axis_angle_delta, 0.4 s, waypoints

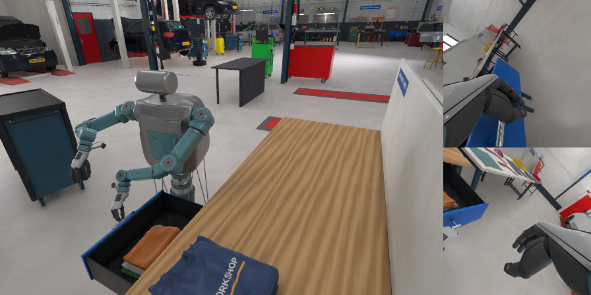R 493 -256 933, 0 0 -100, 100 0 0, 36, tips 15 21 125, 21 72 125, 4 73 125. L 485 -85 708, 7 15 -99, -98 -19 -10, 6, tips 15 -37 124, 21 -57 126, 4 -57 125. Base. Camera 1226 785 1623, -83 -33 -45, -35 94 -3

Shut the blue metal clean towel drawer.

right position: 0.0 0.0 0.0; gripper: 3.7; thumb: 0.0 -0.1 0.0
left position: 0.2 1.7 0.0; rotation: -0.58 -0.11 -0.81 0.8; gripper: 0.6; thumb: 0.0 0.0 0.0; index: 0.0 0.0 0.0; middle: 0.0 0.0 0.0
base: 0.0 0.0 0.0
